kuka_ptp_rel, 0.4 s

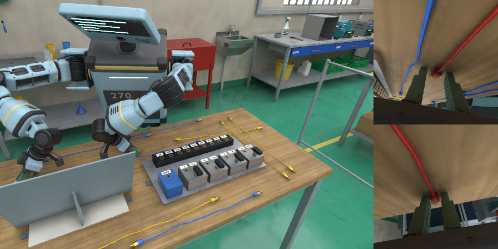R joints 123 51 -125 115 -127 91 -42, 481 -392 16, 25 -60 -76, 92 39 0, 18. L joints 123 -9 -122 92 -58 91 32, 309 24 17, -35 55 -76, -84 -54 0, 29. Torso joints 426. Base. Camera 1183 157 696, -85 9 -52, 8 100 4

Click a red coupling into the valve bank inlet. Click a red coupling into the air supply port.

R: PTP_REL {A1 0.02, A2 -0.05, A3 0.05, A4 0.03, A5 0.06, A6 0.06, A7 0.03}
R: GRIP(0.0)
L: PTP_REL {A1 0.08, A2 -0.13, A3 0.04, A4 0.05, A5 -0.03, A6 0.05, A7 -0.02}
L: GRIP(0.5)
